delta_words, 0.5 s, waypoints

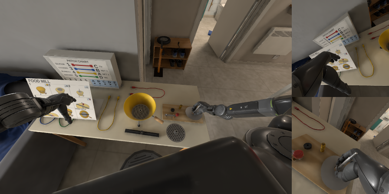R 366 701 370, -22 97 -1, -3 0 100, 17, tips 15 29 125, 24 60 126, 6 62 125, -10 40 66, -21 39 60. L -350 438 238, 0 100 0, 27 0 -96, 96, tips 15 12 123, 21 -106 124, 4 -106 125, -13 -107 122, -28 -104 102. Base. Head -16 54. Camera 1467, 0 81 58, 100 0 0

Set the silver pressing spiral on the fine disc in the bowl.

R up 7 close 16t501511498i498495498m500498499r500500497l501500497 L right 0 tipaway 0 B500500500
